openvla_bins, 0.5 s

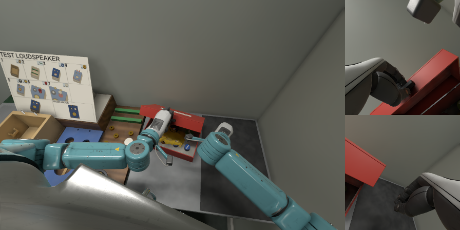R 190 97 624, 13 47 87, 62 -73 29, 0, tips 15 40 125, 21 51 126, 4 53 125. L -13 20 621, 22 0 98, -27 96 6, 4, tips 16 -41 121, 20 -59 123, 4 -60 124. Base. Head 24 53. Camera 719, 0 -61 -80

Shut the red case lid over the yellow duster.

127 128 128 128 128 128 0 129 129 127 128 126 127 128 129 127 115 188 144 186 145 115 0 126 140 136 129 120 133 128 124 131 128 128 128 128 128
